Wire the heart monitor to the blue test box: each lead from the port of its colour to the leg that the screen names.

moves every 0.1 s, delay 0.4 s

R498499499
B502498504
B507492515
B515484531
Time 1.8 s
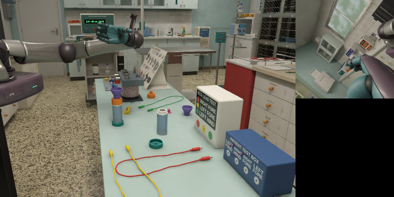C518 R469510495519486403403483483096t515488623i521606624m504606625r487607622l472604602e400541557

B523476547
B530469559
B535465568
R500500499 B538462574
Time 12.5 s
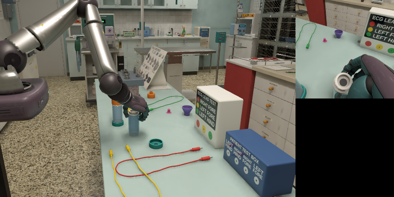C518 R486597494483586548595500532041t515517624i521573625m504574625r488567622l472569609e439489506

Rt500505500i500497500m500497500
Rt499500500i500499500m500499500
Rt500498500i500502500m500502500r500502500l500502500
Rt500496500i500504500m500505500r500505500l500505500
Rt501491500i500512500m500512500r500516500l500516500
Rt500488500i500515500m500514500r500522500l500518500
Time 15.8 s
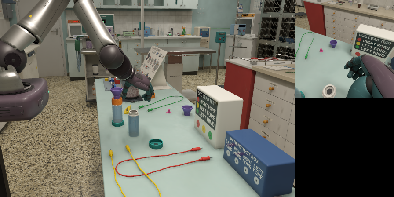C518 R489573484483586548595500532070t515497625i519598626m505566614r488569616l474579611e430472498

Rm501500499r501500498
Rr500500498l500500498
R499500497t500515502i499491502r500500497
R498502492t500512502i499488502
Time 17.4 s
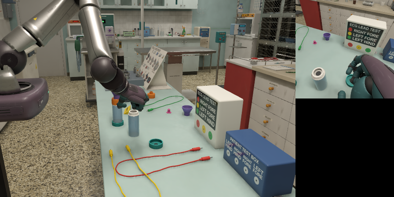C518 R485581466484586548596501529022t517521607i517572608m506544574r490540567l478539559e444479491

R479512468t500501499i501497499m500500499r500500499
R483509476501503499500i500499500m499500500
R485507480t500500499i500498499m499500500
R488505484501502499500t500502500i499501500
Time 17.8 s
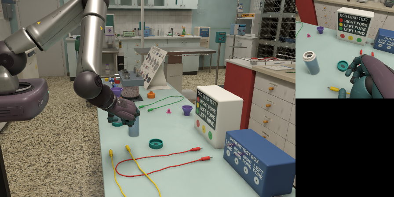C518 R478587450486585550597501525018t517523607i517568608m506544574r490540567l478539559e455487478

R490504488i500501500
R494502493m501500500
hold
hold
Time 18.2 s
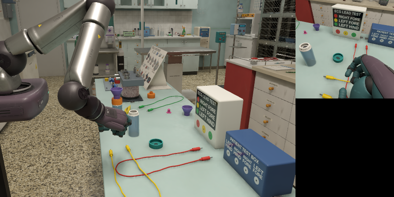C518 R471591440489585552598500521015t517525606i517566607m506544574r490540566l478539559e462492467

hold
hold
hold
hold
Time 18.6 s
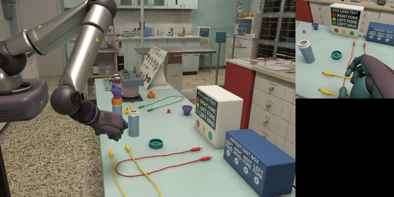C518 R469592438489584553598499521014t517527606i517567608m506544574r490540566l478539559e462493465

R499500500
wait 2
R498508504
R496517509
R495531516e510523505
R493541521e513530508
R493545523
R493544522
R494537517500501500500
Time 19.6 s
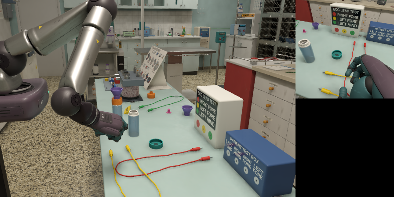C518 R469594439489584553598500521014t517527606i517567608m507544574r490540566l478539559e463494465

R496530512
R497518506
R498509503
R499503500499500500500
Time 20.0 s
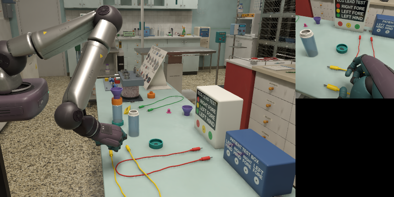C518 R468607445489584553598500521014t517527606i517567608m507544574r490540566l478539559e467504467

hold
hold
hold
R500500501
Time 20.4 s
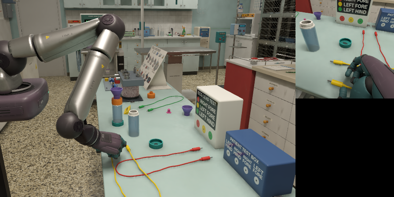C518 R467615448489584553598500520014t517527606i517567608m507544574r490540566l478539559e469509467

R500501503
R501503505500499500500
R502504505
R502504505
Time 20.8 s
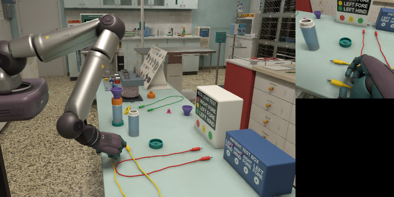C518 R467615448489585552598500520014t517527606i517567608m507544574r490540566l478539559e469509467

R502504505501499500500
R501504505
R500505505
R499505505500499499500
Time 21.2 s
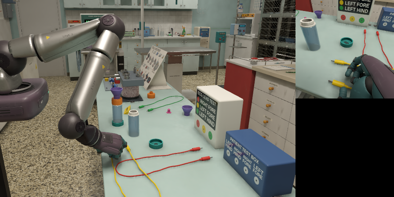C518 R467617450489585552598500521014t517527606i517567608m507544574r490540566l478539559e468510468

R499505505
R499506504
R499507502500500500500
R499507501e501509502
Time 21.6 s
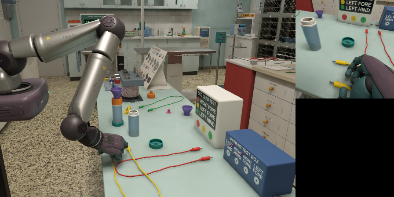C518 R468618452488584553598500522014t517527606i517567608m507544574r490540566l478539559e469510468

R499507501
R499507501
R499507500
R499507500
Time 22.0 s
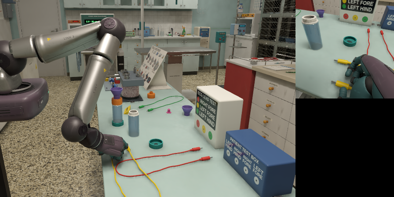C518 R468620453488584552597500522014t517527606i517567608m507544574r490540566l478539559e469512469

R499500500
Rl501500500
Rt500499501
hold
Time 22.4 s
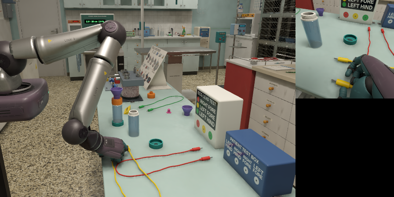C518 R468622453488585552598500522014t517527606i517567608m507544574r490540566l478539559e469514469

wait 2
R498499499t500502500i500499500
R496499498t500502499
R494498496t500505499i500496499m500500498r500501498l500500498
R495499496501501501500t500504500i500495500m499500500r500500501l499500500
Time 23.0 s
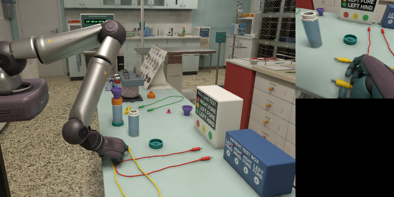C518 R468622453488585552597500522015t517526607i517567608m507544574r490540566l479539559e469514469

Rm500500501r500500501l500500501
Rt500502500i500497500l500500501
R499500499500500500500t500502500i500498500
Rt500500499i500499500
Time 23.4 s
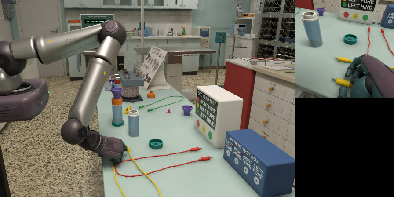C518 R467622453488585552598500522010t517529606i518565607m507544573r490540565l479539558e469514469

Rt500501499i500497499m500500499r500500499l500500499
Rt500501500i500499500m499500500r499500500l501500500
Rt500502500i500498499m500500499r500500499l500500499
Rt500503501i500496501m500500501r500500501l500500501
R500501500t500504500
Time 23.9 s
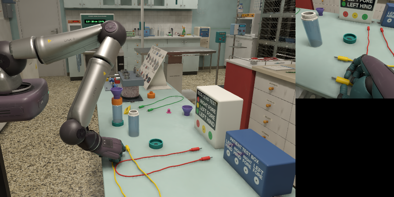C518 R466622452488584552598500522005t517532606i518561608m507543574r490540566l479539559e470514468

Rt500502500i500501500
Rt500502498i500497498m500500499r500500499l500500499
R499501500t500505497i501494497m500500497r500500497l501500497
Rt501508496i502492496
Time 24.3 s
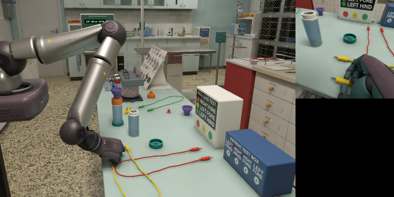C518 R466622452488584552598500522002t517534606i518558608m506543574r490540566l479539559e470514468

Rm500500497r500500497l501501497
Rm500500497r500500497l501500497
R502495501t501512494i501488494m500500497r500500497
R506487503501501500500t502515492i502486492m500500497r500500497l500500498
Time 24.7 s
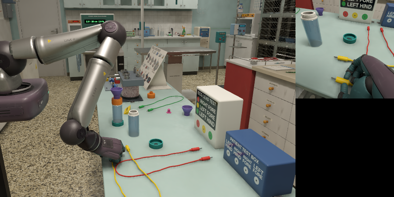C518 R467622452488584552598500522000t518535606i518558607m507543573r490540565l479539558e470514468

R517477504501504500500t502514492m500500497r500500497l500500498
R531468504502508500500t501510495i502491494m500500497l500500498e487464512
R547465502503513500500t501508496i502492495m500500497r500501497l500501498e484460513
R561466499504517500500t501507497i502493496m500500497e484462511
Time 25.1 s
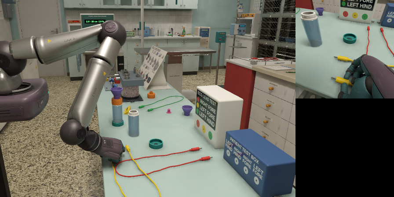C518 R467622452488584552598501522000t518535606i518558608m507543569r490540561l480539555e470514468

R570470493504520500500i501493496m500501498e486468506
R575475486504523500500m500501498r499501499l500501499e489474501
R575479477503524500500t501508496i501492496m500501499e493482497
R574483470503526500500t501509495i502491495m500501499r499501499l500501499e497490493
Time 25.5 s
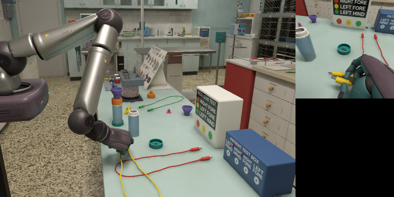C518 R477612454493583555599500513000t518535606i519558608m507543565r491540558l479540552e466505471

R571487462502527499500t501511494i502490494r500502499e501498491
R569491456502528499500t501512494i502488493e504502488
R565495450501529499500t502513493i503487492e507509487
R561500445500530499500t502515492i503486491e509513487
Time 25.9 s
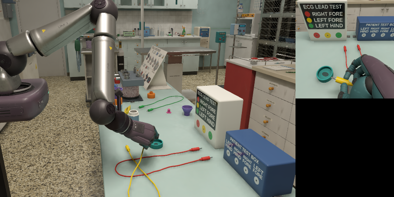C518 R501605449506581559599501489001t518535606i518558608m507545563r490541557l478541551e462496472

R555505441499533500500e510517488
R550511437499535500500t502514492e511521489
R545514436498538501500e511524491
R540518437497540502500
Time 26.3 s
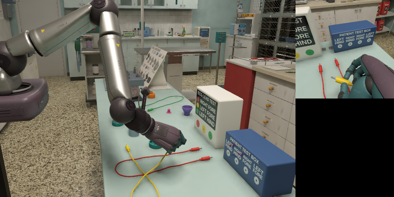C518 R526602433526579555590501456001t518535606i518557608m507545563r490543556l478542551e464497467

R536519443497540503500
R532518451496539503500
R530516462497534504500
R528514473497529504500
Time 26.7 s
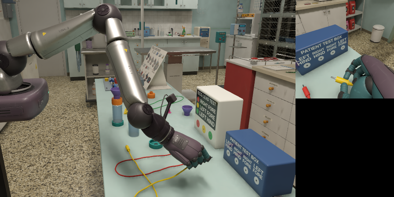C518 R541605415542580543570501429001t518536606i519558608m507545563r490543556l478542551e466501464

R525512483498522503500
R521510491499514502500
R515506497499508501500t501510495i502490494
R508503499t501506497i501494496
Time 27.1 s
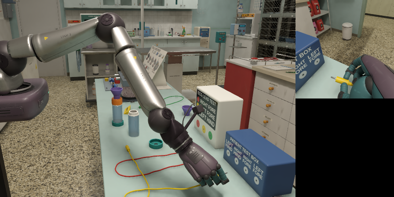C518 R552610399552583521537501407001t518536606i519558608m507545563r490543556l478542551e469508461

hold
hold
hold
R506500503500500502500i501493496
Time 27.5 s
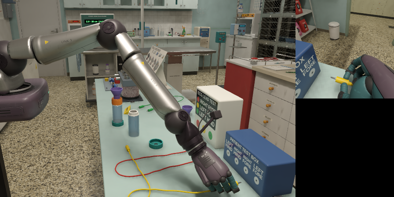C518 R559613396553584512521500402001t518536606i519558608m507545563r490543556l478542551e471513457

R513500505499501503500t500507497
R520499507499501505500
R522499508499501505500
R520498507499501504500
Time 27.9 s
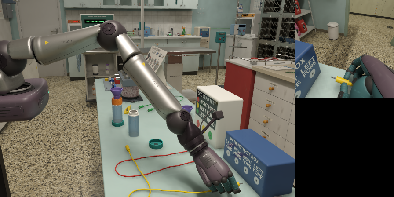C518 R560614396553584511520500402001t518535606i518558608m507545563r490543556l478542551e471514457

R518498507499501503500e501510484
R514498505e501509486
R511498504t501508495i502491495e501508489
R509499502t501510494i502490494e501509493
